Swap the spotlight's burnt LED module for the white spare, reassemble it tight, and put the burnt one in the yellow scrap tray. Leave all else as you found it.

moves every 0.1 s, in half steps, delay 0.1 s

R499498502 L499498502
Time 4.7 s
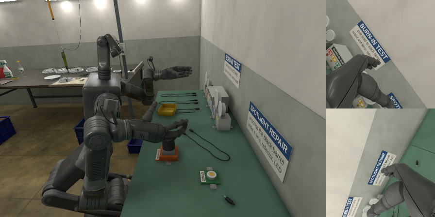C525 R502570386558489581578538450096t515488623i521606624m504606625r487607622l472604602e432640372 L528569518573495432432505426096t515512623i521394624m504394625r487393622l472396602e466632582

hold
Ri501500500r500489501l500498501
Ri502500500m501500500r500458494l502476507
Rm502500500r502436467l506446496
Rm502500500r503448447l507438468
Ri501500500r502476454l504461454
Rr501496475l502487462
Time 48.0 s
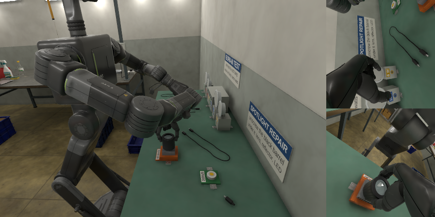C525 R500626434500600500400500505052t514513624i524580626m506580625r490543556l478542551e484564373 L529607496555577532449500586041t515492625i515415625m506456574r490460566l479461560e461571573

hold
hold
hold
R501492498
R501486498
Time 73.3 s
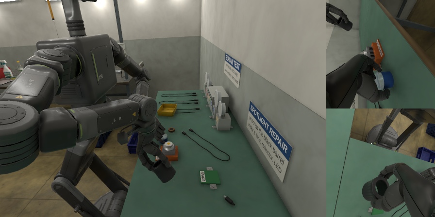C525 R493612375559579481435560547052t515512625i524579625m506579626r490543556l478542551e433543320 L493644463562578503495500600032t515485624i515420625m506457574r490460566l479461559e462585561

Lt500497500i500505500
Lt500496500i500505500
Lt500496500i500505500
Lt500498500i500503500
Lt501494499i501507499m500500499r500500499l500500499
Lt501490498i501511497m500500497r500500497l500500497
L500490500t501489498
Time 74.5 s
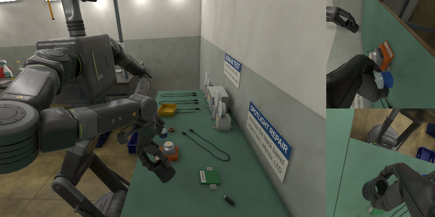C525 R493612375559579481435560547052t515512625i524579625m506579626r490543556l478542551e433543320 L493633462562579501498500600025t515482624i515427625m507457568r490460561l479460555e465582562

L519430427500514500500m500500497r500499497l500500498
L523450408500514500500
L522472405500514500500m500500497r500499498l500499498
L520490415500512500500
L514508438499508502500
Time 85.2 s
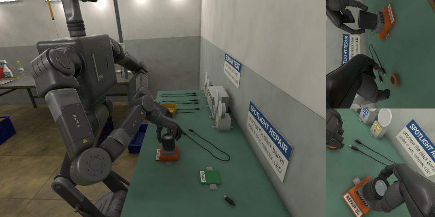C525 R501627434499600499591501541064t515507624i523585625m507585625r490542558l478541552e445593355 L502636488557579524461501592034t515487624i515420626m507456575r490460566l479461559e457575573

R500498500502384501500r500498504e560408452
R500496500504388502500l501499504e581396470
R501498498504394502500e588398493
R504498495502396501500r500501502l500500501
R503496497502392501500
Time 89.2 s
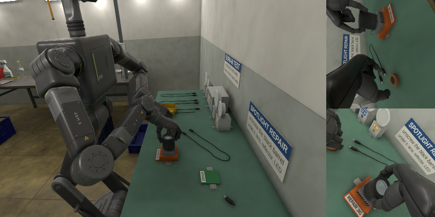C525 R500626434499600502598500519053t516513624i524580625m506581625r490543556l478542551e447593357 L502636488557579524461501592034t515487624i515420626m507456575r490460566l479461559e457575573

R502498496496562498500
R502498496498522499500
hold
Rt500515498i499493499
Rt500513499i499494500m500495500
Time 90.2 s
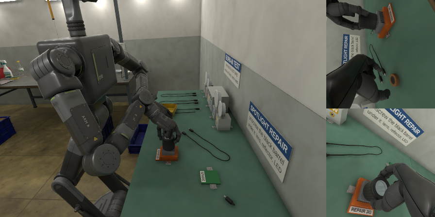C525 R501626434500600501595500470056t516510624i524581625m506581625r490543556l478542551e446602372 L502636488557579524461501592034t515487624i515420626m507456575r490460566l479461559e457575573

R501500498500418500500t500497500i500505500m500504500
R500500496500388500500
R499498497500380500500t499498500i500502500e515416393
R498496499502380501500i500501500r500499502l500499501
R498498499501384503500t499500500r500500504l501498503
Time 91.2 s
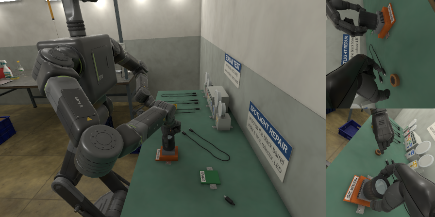C525 R501627434500600499518501598064t515507624i524586625m506585625r490541563l478540556e459570343 L502637488557579524461500592034t515487624i515420626m507456575r490460566l479461559e457575573

R500496500502398501500r500500502
R497498501502388501500l501500502
R499498502502382501500r500500502
R499498502500380500500r500499501
R500498500500380500500r500499501e564476592
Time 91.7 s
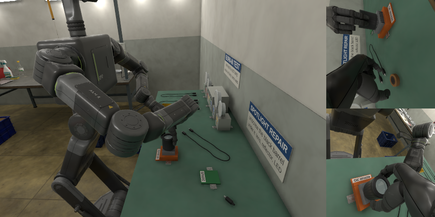C525 R501627434500600500430500572063t515507624i524586625m506585625r490541566l479540559e474567357 L502637488557579524461500592034t515487624i515420626m507456575r490460566l479461559e457575573

R498498499500380500500e560466592
R498498499500378500500
R498498499498380499500
R498498499499380497500l500499500e535460574
R499498497499382497500t500501500i500499500m500499500e532448562
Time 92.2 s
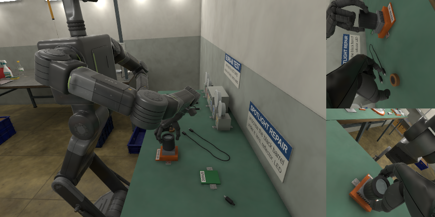C525 R501627434500600500403500475063t515507624i524586625m506585625r490540566l479540559e487562379 L502637488557579524461500592034t515487624i515420626m507456575r490460566l479461559e457575573

R500498496498414499500t500505500i500495500m500495500
R497500497499458502500
Rt500505500i500495500m500499500
R499498497500502500500t500501500i500499500m500499500
R500498500501536498500t500510499i499495500m500495499r500500499l500501499
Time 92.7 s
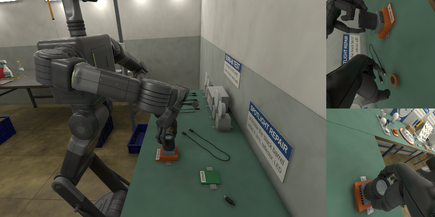C525 R501627434500600500427500432056t515512624i524582625m506583625r490540566l479539559e491555387 L502637488557579524461500592034t515487624i515420626m507456575r490460566l479461559e457575573

R500500500501580498500t501522497i499490499m500488498r500500497l501501498e490514467
R498500499500610500500t502531493i499484498m500484496l501501497
R498500499500620500500t502527495i499485498r500500497
R498500499500620500500t502525495i498485498m499484497r500500497l501500498e468522420
R499500497501620498500t501521496i498487498m499486497r500500497l500500498
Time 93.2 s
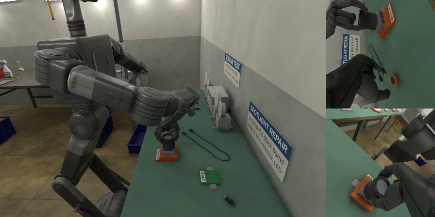C525 R501627434500600499400500502052t515515624i525581625m507583625r490540563l479540556e488559378 L502637488557579524461500592034t515487624i515420626m507456575r490460566l479461559e457575573

R500500500501620498500t501517497i498489499m500488498r500500497l500500498e452514405
R500500500503620499500t501514498i499491499m500490498r500500497l500500498
R503500499503620499500t500511499i499493500m500492499r500501497l500501498
R503500499501620498500l500501498e438498413
R503500499501612498500t499511499r500501498l500501498
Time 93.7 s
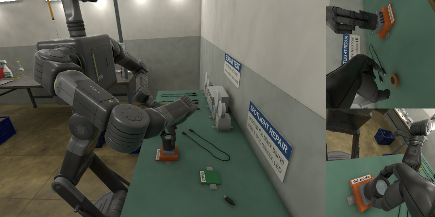C525 R501627434499600499452500588053t516514624i525581626m506582625r490540558l478540553e475562355 L502636488557579524461500592034t515487624i515420626m507456575r490460566l479461559e457575573

R501502498501602498500r500501498l500501498
R500502500501596498500m500493499e443528460
R500502500501594498500e428570479
R500502500501596498500r500502499e417602500
R501502498499602497500e425602521
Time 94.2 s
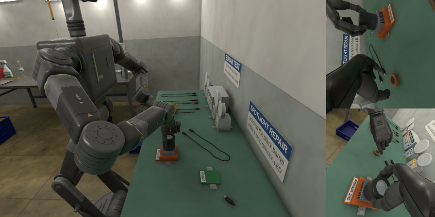C525 R500627434499600500537500593053t516513624i524580626m506581625r490541556l478542551e461567342 L502636488557579524461500592034t515487624i515420626m507456575r490460566l479461559e457575573

R503502497497610497500
R505500498497616497500
R505500498499620497500
R504500495498622499500
R504500495498620499500
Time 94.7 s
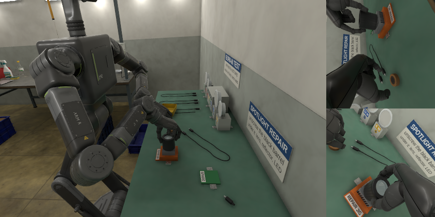C525 R500627435499600501598500522053t516512625i524579626m506581625r490543556l478542551e447591354 L502636488557579524461501592034t515487624i515420626m507456575r490460566l479461559e457575573

R502500496496592498500
R502500496496548498500
hold
hold
hold
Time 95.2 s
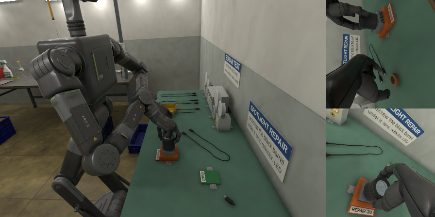C525 R501627435500600501595500470053t515512625i524579626m506580625r490543556l478542551e445602372 L502636488557579524461501592034t515487624i515420626m507456575r490460566l479461559e457575573

Rt500509499i499497499m500497499
Rt500503500i500499500m500499500
Rt500499500i500501500m500501500
R502498496500492500500t500499500i500502500m500502500e506492487
R501498498500452500500t499499500i500502500m500502500e506472446
R501500498500410500500t499498500i500503500m500503500
R499500497500386500500t499497500i500504500m500504500
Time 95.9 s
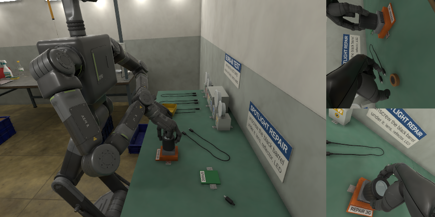C525 R501627434500600500598500482058t516509624i524581626m506582625r490543556l478542551e446600368 L502636488557579524461501592034t515487624i515420626m507456575r490460566l479461559e457575573

R499498497500380500500t500497500m500503500e518416394
R498496499502380501500t500498500i500503500r500499501l500499501
R498498499502382501500t500501500r500499502
R500498500504390502500i499501500r500498506l501498505e549414458
R500496500504398502500r500499504l501499504
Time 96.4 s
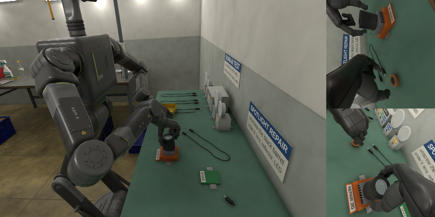C525 R501627434499600498568502573064t515506625i525585626m506586625r490542557l478541552e451580346 L502636487557579524461500592034t515487624i515420626m507456575r490460566l479461559e457574573

R503494499504402500500
R501496503503402499500r500498503l501499503
R499498502502402501500r500498504
R499498502502396501500l500499503
R499498502502388501500
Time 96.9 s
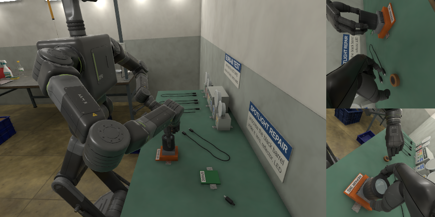C525 R501627434500600499489501599063t515508625i524586626m506586625r491539563l479539557e465568347 L502637488557579524461500592034t515487624i515420626m507456575r490460566l479461559e457574573

R499496502502382501500r500501501
R497496501500378500500l500501501
R498498499500378500500r500501501e566472593
R498498499498378499500
R501498498498380499500e548468589
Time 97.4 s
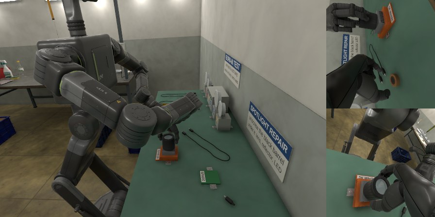C525 R501627434500600500415500552063t515508625i524586626m506586625r491540565l479539559e481565367 L502637488557579524461500592034t515487624i515420626m507456575r490460566l479461559e457575573

R498498499498380499500
R498498499498380499500e534458572
R498500499500384500500t500502500i500499500m500498500e529456563
R500498496500422500500t500505500i500496500m500495500
R499498497500466500500
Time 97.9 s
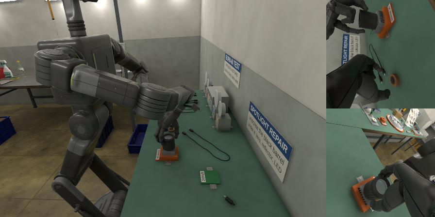C525 R501627434500600500417500444063t515508625i524586626m506585625r491540566l479539559e491556385 L502637488557579524461500592034t515487624i515420626m507456575r490460566l479461559e457575573

Rt500504500i500496500m499500500
R498500499500506500500t500501500i500499500m500499500
R498500499500542500500t500512499i500495499m500494499r500500499l500500499
R498500499501586498500t501524496i499489499m500487498r500500497l501500497e488516462
R501500498501612498500t502531493i499485498m500484496
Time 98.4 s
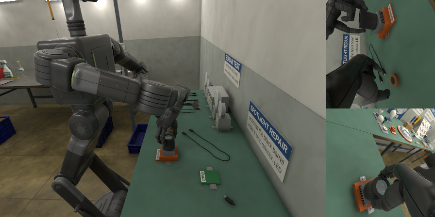C525 R501627434500600500420500440055t515513624i524582626m506583625r491540565l478539559e491556386 L502637488557579524461501592034t515487624i515420626m507456575r490460566l479461559e457575573

R499498497500620500500t502527494r500500497
R499498497500622500500t502524495i498485498m500484497r499500497l500500498e467520417
R498498499500622500500t502521496i498487498m500486497l500500498
R500498500501620498500t502517497i498490499m500488498r500500497l500500498e451512404
R500500500501620498500t501513498i499491499m500490498r500501497l501501498
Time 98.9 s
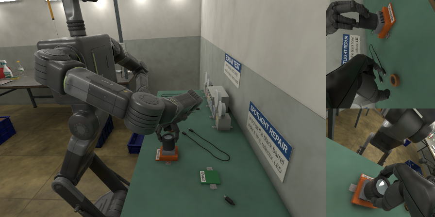C525 R501627434500600499407500537052t515515624i524581625m506582625r490540561l479540555e483561368 L502636488557579524461501592034t515487624i515420626m507456575r490460566l479461559e457575573

R501500498501620498500t500511499i499493500m500492499l500501498e438504407
R501500498501620498500t499510499i499494500r500501498l500501498
R501500498501612498500r500501498l500501498
R501500498501602498500t499512498i499493499
R500502500501596498500t500514498m499492499e444532464
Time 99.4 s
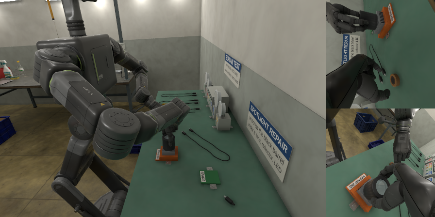C525 R501627434499600499475501597053t516514624i524581625m507582625r490541558l478541553e469562347 L502636488557579524461500592034t515487624i515420626m507456575r490460566l479461559e457574573

R500502500500594500500i499492499r499501499l500501499e427576483
R500500500500596500500t500515499m500492499e419604506
R501500498498604499500t500515498r500501499e425604526
R501500498499610497500i499493500
R503500497499616497500
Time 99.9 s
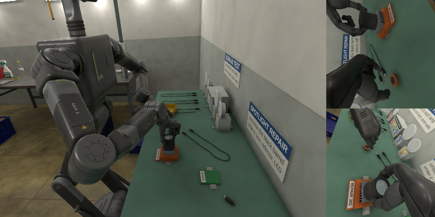C525 R500627434499600500563501578053t516513624i524580625m506581625r490542556l478542551e452579345 L502636488557579524461500592034t515487624i515420626m507456575r490460566l479461559e457575573

R505500498501620498500
R505500498498622499500
R503500497498618499500t500514499i499494500m500493499r499501500e496568618
R501500498498584499500t500513499i499495500m500494499
hold
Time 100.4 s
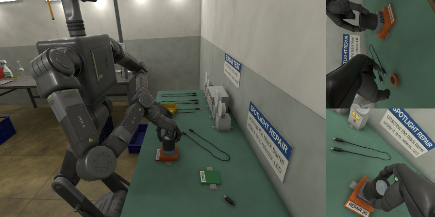C525 R501627434500600501599500486053t516513624i524580626m507580625r490543556l478542551e445600367 L502636488557579524461501592034t515487624i515420626m507456575r490460566l479461559e457575573

Ri499496499
R502498496500500500500t501513499m500495499
hold
Rt500508500i499498500m500497500
Rt500501500i500499500m500499500
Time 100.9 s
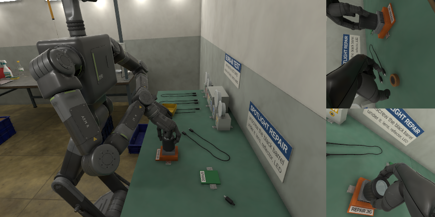C525 R500627434500600501595500470053t515512624i524580625m507581625r490543556l478542551e445602372 L502636488557579524461501592034t515487624i515420626m507456575r490460566l479461559e457575573

Rt500499500i500501500m500501500
Rt500499500i500502500m500502500
R501500498500482500500t500499500i500503500m500503500
R501500498500440500500t500498500i500503500m500503500
R501500498500402500500t500496500i500504500m500504500e507442396
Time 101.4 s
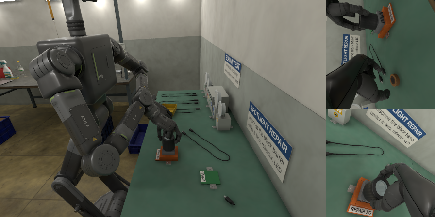C525 R501627434500600500597500474058t516509625i524582625m507582626r490543556l478542551e445601371 L502637488557579524461501592034t515487624i515420626m507456575r490460566l479461559e457575573

R500500496500382500500
R499498497502380501500
R498498499502382501500t500501500i500501500r500498504l501498503
R498498499502386501500r500499503l500499503
R500498500502394501500t499502500r500498507l500499504e555416465
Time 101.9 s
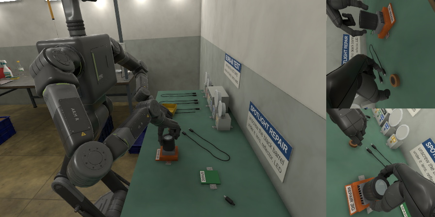C525 R501627434500600499571501570065t516506625i524586625m507586626r490542558l478541552e449584348 L502636487557579524461500592034t515487624i515420626m507456575r490460566l479461559e457574573

R500496500504400502500r500500504l500499502
R503496499504404502500r500500504l501497504
R500496500504404502500r500500502l501499504
R500498500502400501500r500500502
R499498502500390500500r500500502l501500502
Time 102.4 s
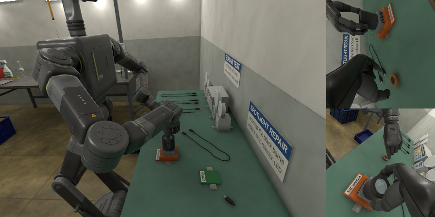C525 R501627434500600500493500600064t515508625i524586625m507586626r490541564l479539558e462569345 L502637488557579524461500592034t515487624i515420626m507456575r490460566l479461559e457574573

R499498502500382500500l500500501
R499498502502380501500r500499501
R500498500500380500500r500499501
R498498499500380500500e564472594
R498498499498380499500
